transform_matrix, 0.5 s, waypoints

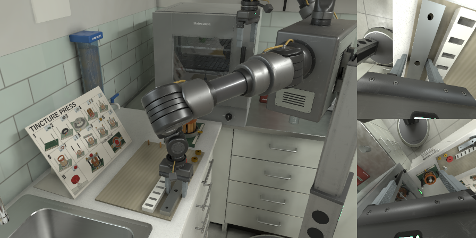R 316 -21 1386, 0 0 -100, 0 100 0, 110. L 320 440 932, 0 0 -100, 96 29 0, 50. Base. Camera -175 1094 1650, 53 -71 -46, -80 -60 0
right matrix: -1.000 0.002 0.000 0.316 0.002 1.000 0.000 -0.021 0.000 0.000 -1.000 1.386; gripper: 0.110
left matrix: -0.288 0.958 -0.002 0.320 0.958 0.288 -0.003 0.440 -0.002 -0.003 -1.000 0.932; gripper: 0.050
base: 0.000 0.000 0.000

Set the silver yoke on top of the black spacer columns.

right matrix: -1.000 0.002 -0.001 0.316 0.002 1.000 0.001 -0.021 0.001 0.001 -1.000 1.386
left matrix: -0.288 0.958 -0.002 0.321 0.958 0.288 -0.003 0.440 -0.003 -0.003 -1.000 0.932; gripper: 0.026
